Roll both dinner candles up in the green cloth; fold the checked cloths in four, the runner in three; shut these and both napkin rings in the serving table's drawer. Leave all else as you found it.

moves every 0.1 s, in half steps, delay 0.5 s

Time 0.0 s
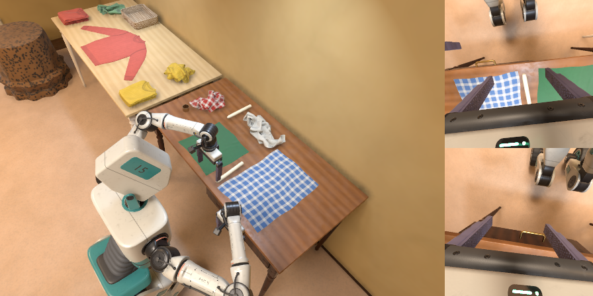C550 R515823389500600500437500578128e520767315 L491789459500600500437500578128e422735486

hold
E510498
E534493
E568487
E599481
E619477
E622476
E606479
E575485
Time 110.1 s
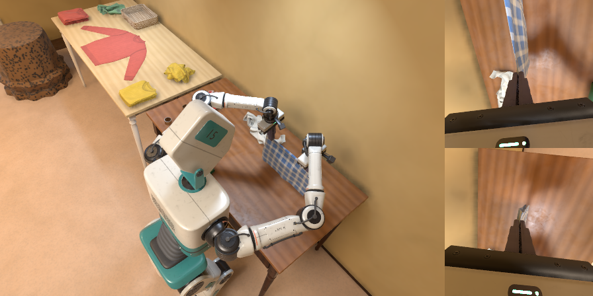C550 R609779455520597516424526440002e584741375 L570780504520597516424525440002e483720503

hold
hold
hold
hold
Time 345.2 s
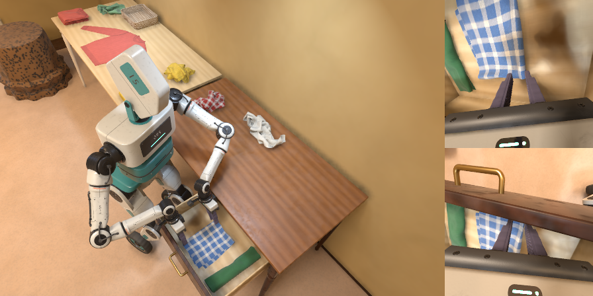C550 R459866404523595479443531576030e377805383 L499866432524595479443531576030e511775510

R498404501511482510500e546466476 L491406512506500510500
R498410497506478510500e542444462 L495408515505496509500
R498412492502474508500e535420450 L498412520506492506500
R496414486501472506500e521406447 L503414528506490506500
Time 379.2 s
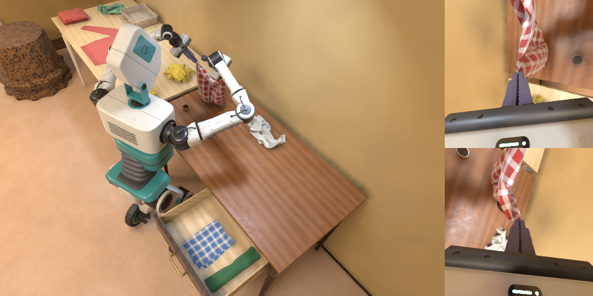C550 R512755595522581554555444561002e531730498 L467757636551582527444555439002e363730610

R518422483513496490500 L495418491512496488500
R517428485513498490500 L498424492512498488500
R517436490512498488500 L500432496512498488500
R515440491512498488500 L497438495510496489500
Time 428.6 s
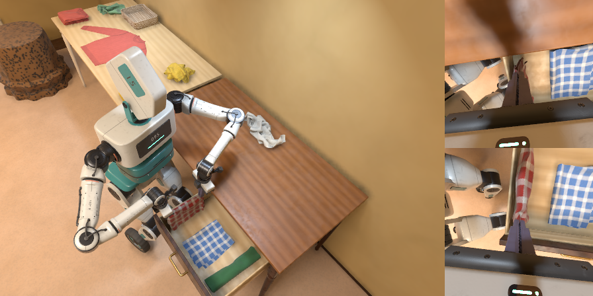C550 R442840427509598519558511419002e381769363 L480840454490599506558511419002e522755515

R529528458501500502500 L530526460
R529532458503500500500 L530530460
R527534460501500502500e511502502 L530532463500502500500
R525532464 L526532465503502500500
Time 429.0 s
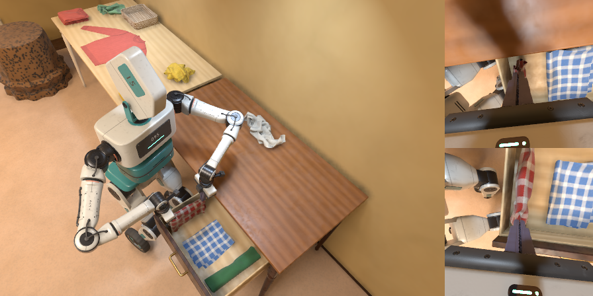C550 R445844423509598520557512419002e380770364 L483844450489599507558512419002e521758512

R522530466500500503500 L524530469
R519532468 L521530472
R518530471 L521530474500500497500
R517528472500500503500 L519528476503500498500
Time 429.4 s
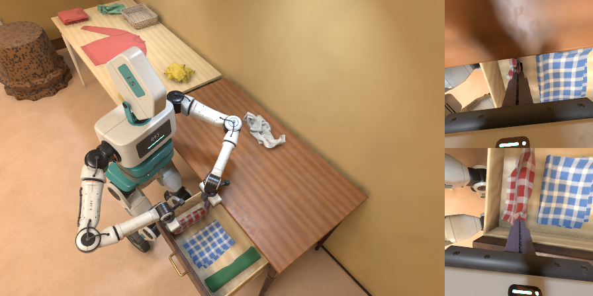C550 R451850415508597522557514419002e381771364 L489849442488599508558513419002e519760505

R516528475 L519526478
R515528476500500503500 L517526480502500499500
R513526478 L517526480
R513524478500500503500 L516524481502500499500
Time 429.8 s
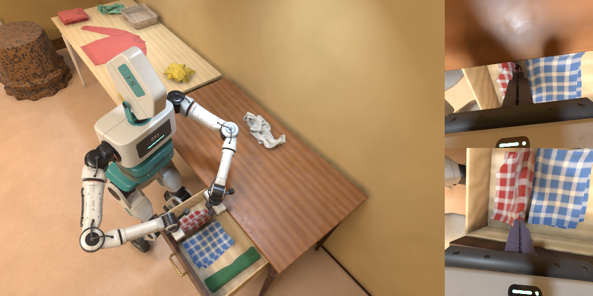C550 R455856408506597523557515419002e384772365 L494856435487599509557515419002e515765499

R512524479 L516522481
R510522480500500503500 L514522482502500499500
R508520481 L514518485
R506514488 L508512491
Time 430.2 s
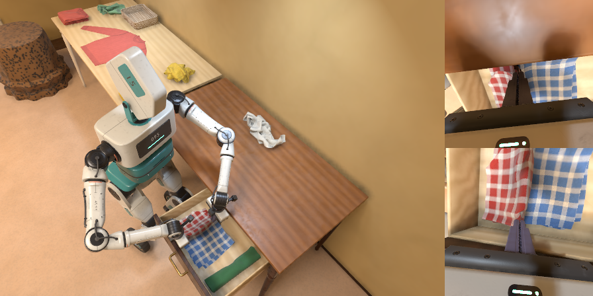C550 R459862403505597523557516419002e387774366 L498862430488599511557516419002e510769493

R501506494 L503504498500500500500
hold
R498500497498500501500
hold
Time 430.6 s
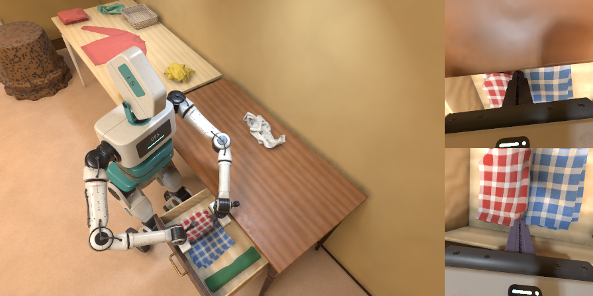C550 R462867399503597524557518419002e390776367 L500867426487598512557517420002e505772487

R500500497 L503500500
R504502492 L505502496
R508502487498500501500 L508502491500502497500
R509502486 L510502490
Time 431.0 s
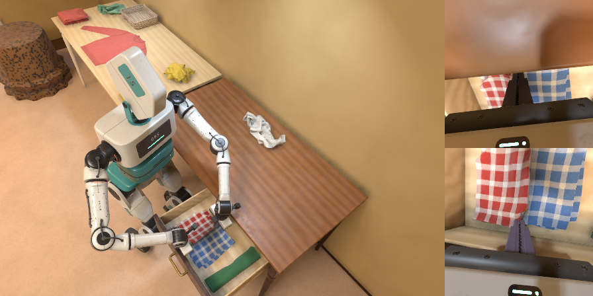C550 R462869398503597523556517419002e391777368 L501868425487598512557517420002e503773486

R509502486497498500500 L510502490500500497500
R510504487497498500500 L509504488500500497500
R509504488 L509502488
R506502491 L505502494500500497500
L502500499500500497500
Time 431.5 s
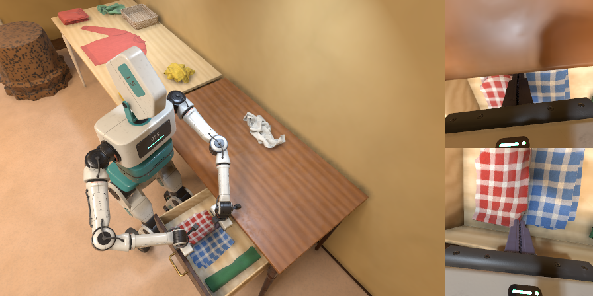C550 R464869396503597523556517419002e393777368 L502869423488599512557517419002e501774484

hold
hold
hold
R500498497498500501513 L502500499500500500513
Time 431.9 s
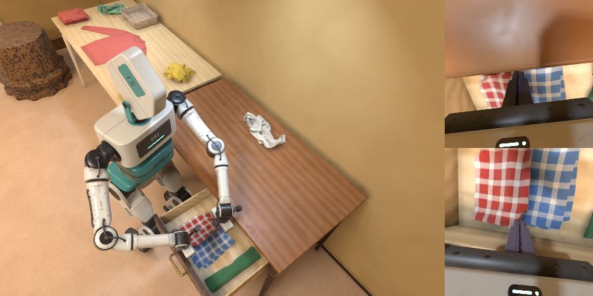C550 R465870394503598522557516420002e394777369 L504869421489599512557516419002e498774481

R502496496498500501528 L503498498500500500528
L503498498
R502498499
hold
R502498499 L499498498
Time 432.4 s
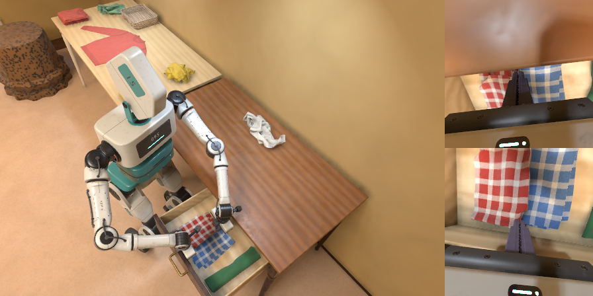C550 R466870394503598522557516420002e394777369 L504869421490599512557516419002e498774481

R502486499 L499484496499500498500
R502472496 L502470493495500496500
R502456493 L504456492494500495500
R501444494 L500448493495502496500
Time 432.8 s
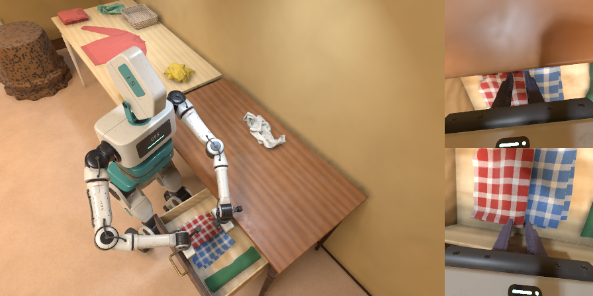C550 R466869393503598521557516419030e394777369 L505869421490599512557516419030e497774481

R496434495499500498500 L495446496495510496500
R490428497498500497500 L490448503495520496500
R484416499498500497500 L484446509496528495500
R481408502498500497500 L481446512496530495500
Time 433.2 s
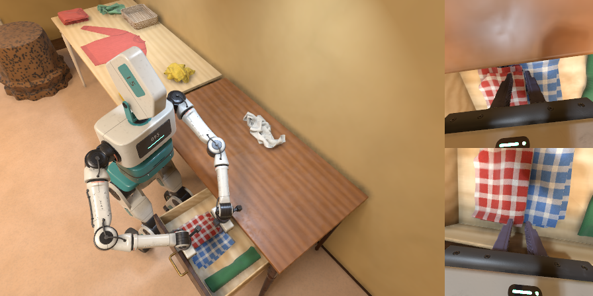C550 R466866392503598521557516419030e394776368 L505866420491599510557513419030e500772482

R477410502496500495500 L478450514496532495500
R476416501495500496500e468456487 L479458516498534494500
R476430501496500498500 L481468514498536494500
R476446501498500497500 L481478512499536496500
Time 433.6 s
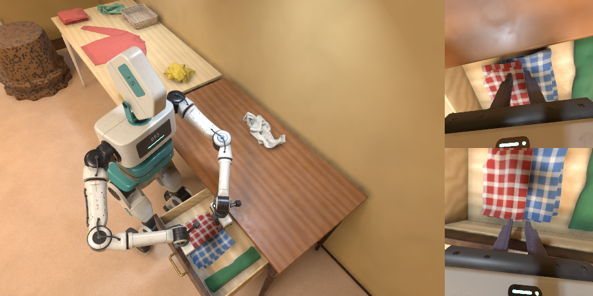C550 R466852391504598520557514419030e390770365 L504854419495600506551508415030e507764486

R477462500 L486490511502534496500
R478474497502500496500 L489498508503534498500
R479480496502500493500 L489500506504534499500
R478484497502500493500 L489500506506534498500
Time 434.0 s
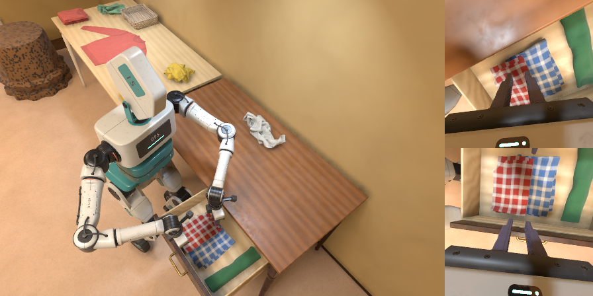C550 R461833391508598517558509419030e383761362 L499843422502600504529503404030e511757491

R478484497501500494500 L490500507506534498500
R479484496501500494500 L492502509504534499500
R479486496502500493500 L490500507504534499500
R478488497504500495500 L492500506506536498500
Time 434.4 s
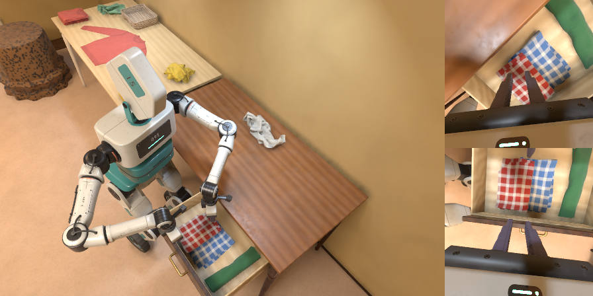C550 R456823391511598516558507419030e376757361 L496840424506600503503503400030e512754492

R476488495504500495500 L492500506507536500500
R478488494502500493500 L494500505506534501500
R478490494502500493500 L494500505504534499500
R475492494502500493500 L494500505506536498500
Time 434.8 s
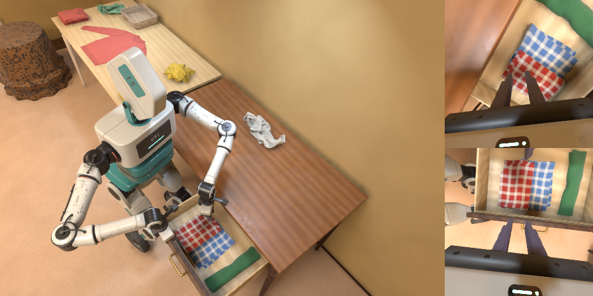C550 R451819390516597516558504419030e367755361 L494840426508600505477507403030e512753491

R475494494504500492500 L495500504507536500500
R475496494504500492500 L497500502507536500500
R477498492504500492500 L497500502507534500500
R478498491502500493500 L497500502507532500500
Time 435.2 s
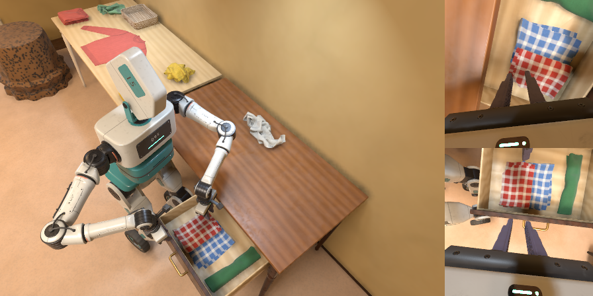C550 R446817389521596518558503419030e358754362 L492840427510599507452511413030e511753490

R486498495502500496500 L498500501506520501500
L500500500501508502500
hold
hold
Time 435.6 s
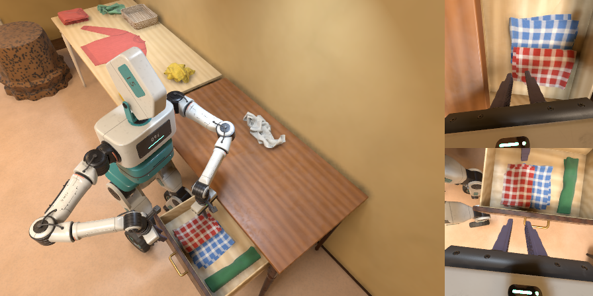C550 R441815388526594521558502419030e348752365 L491840428513599509431515430030e510752488

R499500498 L474520515499498506497
L448542531498498511496
L443550538500500513500e507522512
L447546532498500514500e506526515
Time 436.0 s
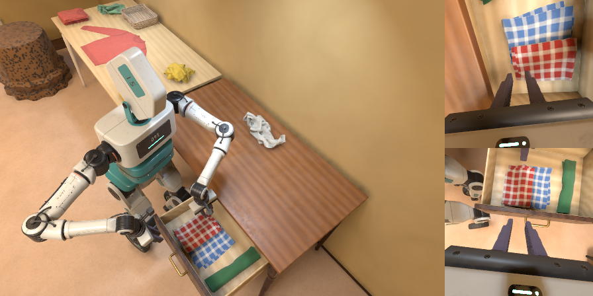C550 R438815387530593522558501419030e343751368 L491840428514598510420518442030e509752487

L455544526500498513500e504528512
L464542522500498513500e503530510
L470540517500500510500
L478538514500500507500
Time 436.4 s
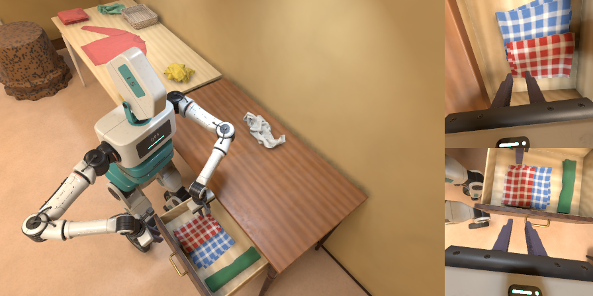C550 R438815387530593522558501419030e343751368 L485845432510599509420514442026e510755489

L480538513502500506500
L482538509502500506500
L483536508501500504500
L486534508501498504500
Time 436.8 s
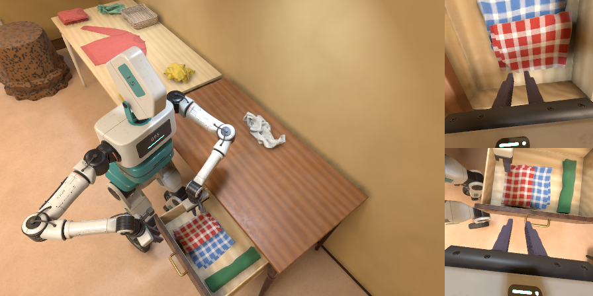C550 R438815387529593522558501419030e343751368 L475855438501600509419506441026e511760491

L492532506501498504500
L495530504501500504500
L496518501
hold
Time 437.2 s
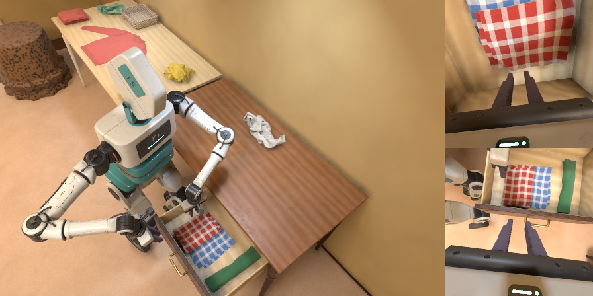C550 R438815387529593522558501419030e343751368 L471863440496599510419502441026e510766492

L500500500
hold
hold
L500506500
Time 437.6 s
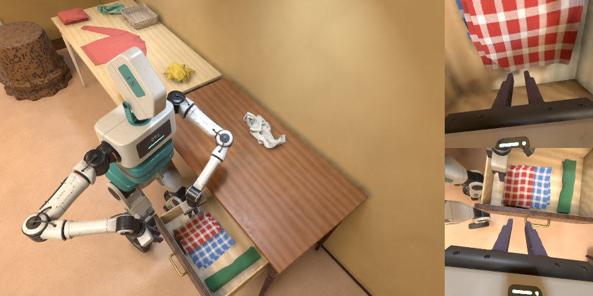C550 R438815387529593522558501419030e343751368 L469870442492599511419500441026e509771492

L502510499
L500514500
L502514499
L502514499
L500512500
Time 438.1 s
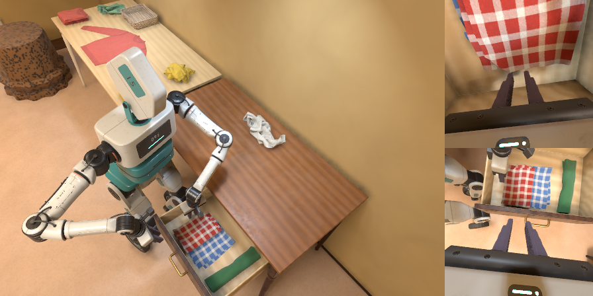C550 R438815387529593522558501419030e343751368 L468871442492599511419500441026e509772492

L500508500
hold
hold
hold
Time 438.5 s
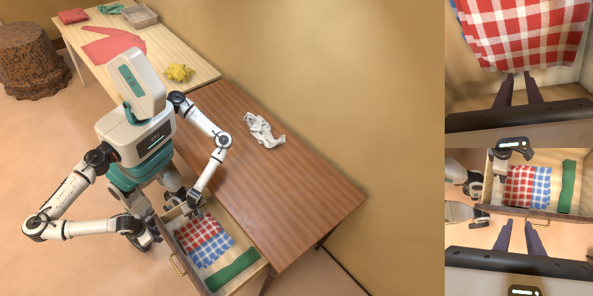C550 R438815387529593522558501419030e343751368 L469874441492599511419500441026e508773492

L500500500
L501502502
L501504502
L498506501
L500506500
L500504500500500500497
L500504500
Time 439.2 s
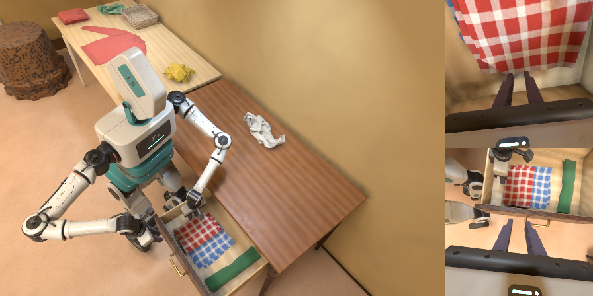C550 R438815387529593522558501419030e343751368 L469875441492599511419500441026e507774492

L498506501
L498506501500500500497
hold
L497506500501500502493
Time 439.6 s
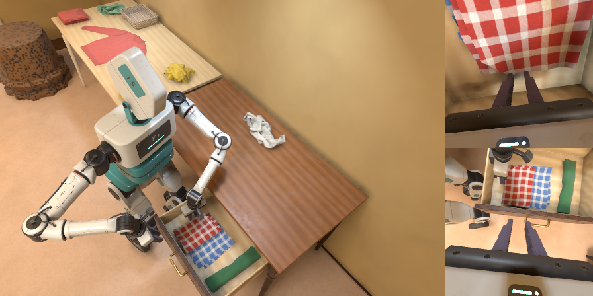C550 R438815387529593522558501419030e343751368 L469877442492599511419500441026e507775492

L493506498
L492504496500500500493
L491504494500500500493
L492504496500500500495
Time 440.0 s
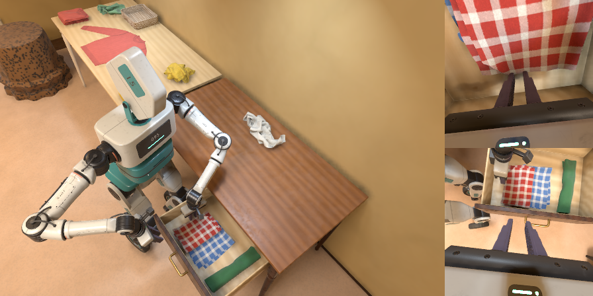C550 R438815387530593522558501419030e343751368 L469877442492599511419500441021e507775492

L493504498
L494504499
hold
hold
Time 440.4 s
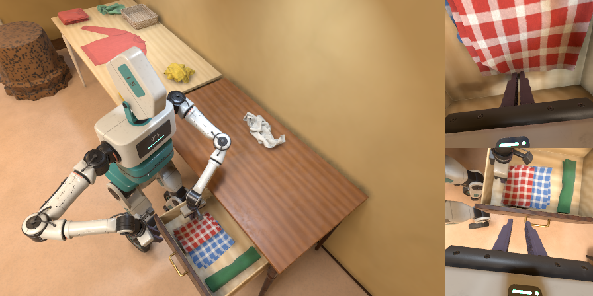C550 R438815387529593522558501419030e343751368 L468877441492599511420500441005e506775491

hold
L498488501501500502510
L498478504501500502512
L500478503
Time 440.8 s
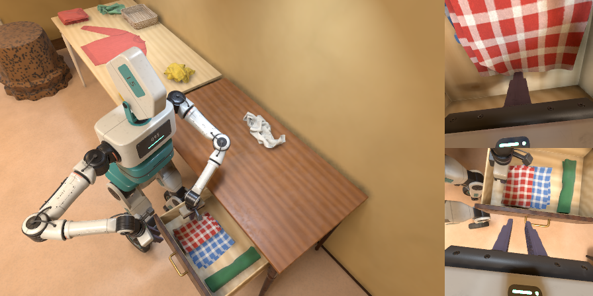C550 R438815387529593522558501419030e343751368 L467877440493599511420500441000e506776491

L498484501500500500520
L502492499497500500500
L505496496495500496507
L508500494494500495500
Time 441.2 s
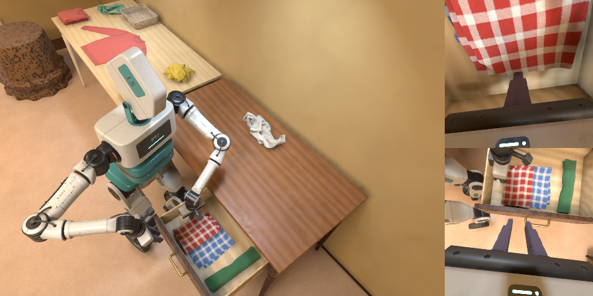C550 R438815387529593522558501419030e343751368 L467875440492599511419500441000e506775491

L507500492492500496500
L505502496
L502504499
L500508500
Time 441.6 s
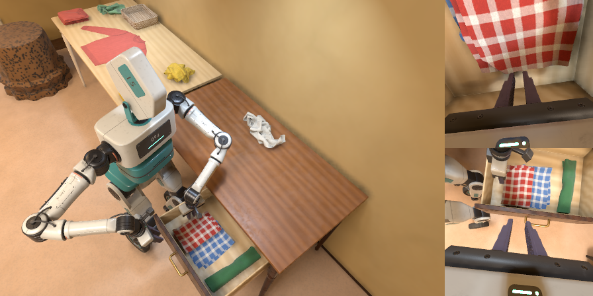C550 R438815387530593522558501419030e343751368 L467872441493599510420500441027e507773491

L500510500
L500514500
L499514498
L500510500
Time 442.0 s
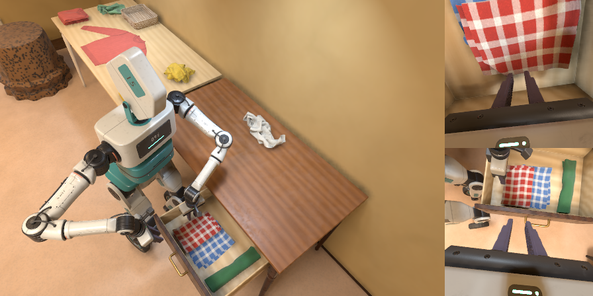C550 R438815387529593522558501419030e343751368 L468873440495600506420499441027e508772492

hold
L500500500
hold
hold
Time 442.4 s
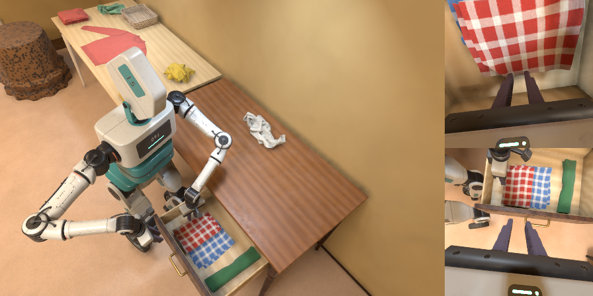C550 R438815387529593522558501419030e343751368 L468875440495600506420499441027e508774492

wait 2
L500504500
L500506500
L500506500
L500506500
L500508503
hold
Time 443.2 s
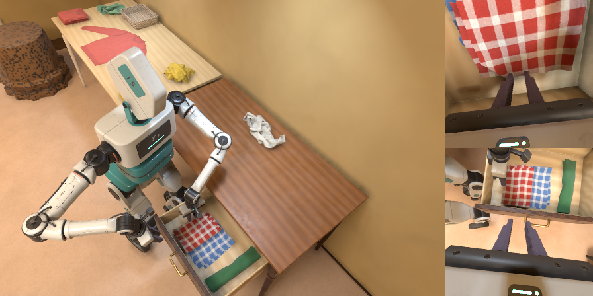C550 R438815387529593522558501419030e343751368 L468876439495600506419499441027e507774492

hold
L498506501502500499493
hold
L497506500501500502490
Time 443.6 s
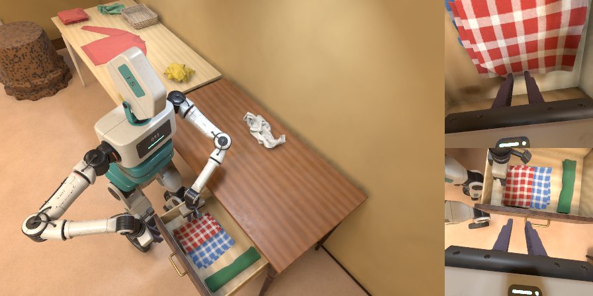C550 R438815387530593522558501419030e343751368 L468877439495600506420499441027e507775492

L493504498501500502490
L492504496500500500491
L492506496498500501491
L493504498501500502495
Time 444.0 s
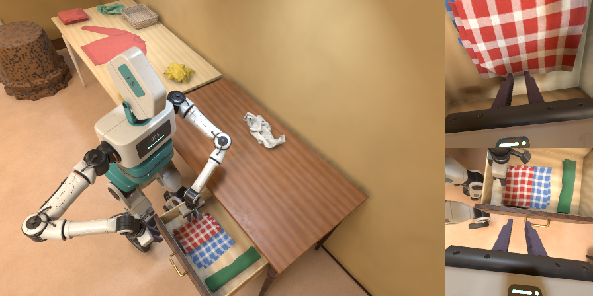C550 R438815387530593522558501419030e343751368 L468877439496600506419500441027e507775491

L493504498501500502500
L496506498
hold
hold
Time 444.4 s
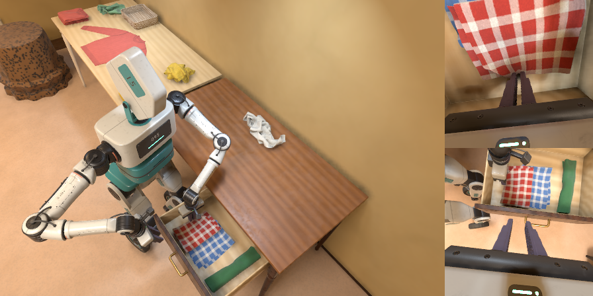C550 R438815387529593522558501419030e343751368 L467877439496600506419500441008e506775491

hold
L498492501500500500508
L497484502500500500512
L500482503
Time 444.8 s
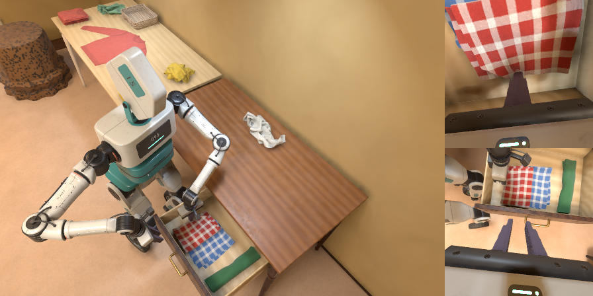C550 R438815387530593522558501419030e343751368 L466877438496600506420500441000e506775490

L502484503500500500517
L504488502495500496500
L504492499488500491505
L506496498484500489500
L506496495480500487505
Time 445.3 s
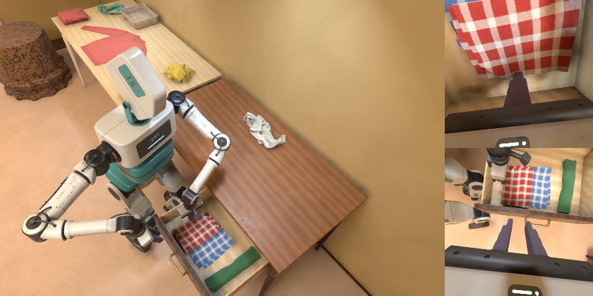C550 R438815387529593522558501419030e343751368 L466875438496600506419500441000e506774490

L506496495479500486500
L508498494478500484505
L512500493478500484500
L511500492478500484500
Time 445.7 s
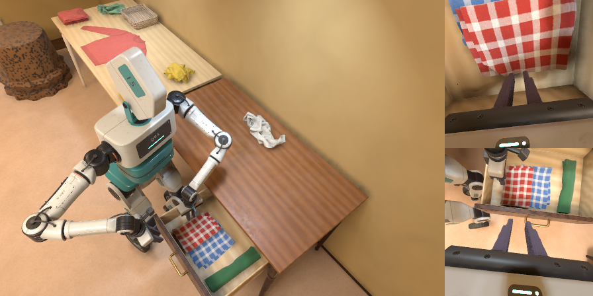C550 R438815387530593522558501419030e343751368 L467872439499600502420500441022e508772492

L506498495487500490500
hold
hold
L500502500500500500500
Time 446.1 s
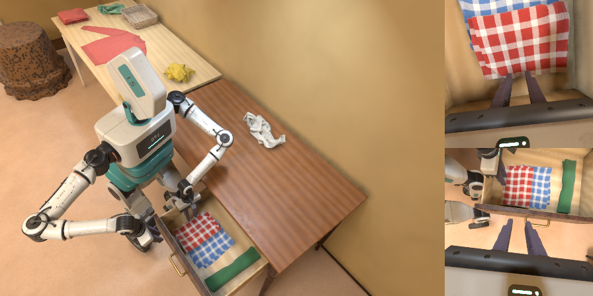C550 R438815387530593522558501419030e343751368 L468872438510599486419500441032e510771494

hold
hold
L499504498
L498508497
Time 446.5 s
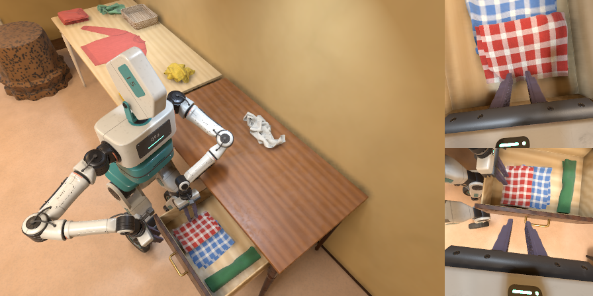C550 R438815387529593522558501419030e343751368 L470871437517596476419500441032e510773495

L496510498
L496510498
L498510497
L498508497
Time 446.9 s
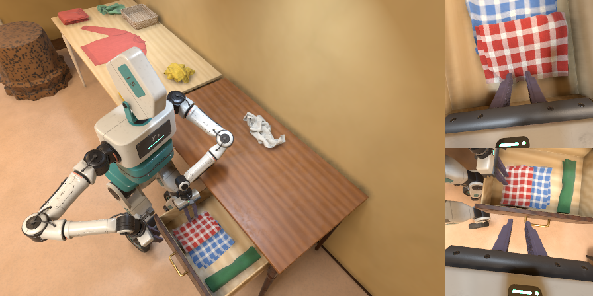C550 R438815387529593522558501419030e343751368 L470872436517596476419500441032e510773495

L499506498
Le499496496
hold
hold
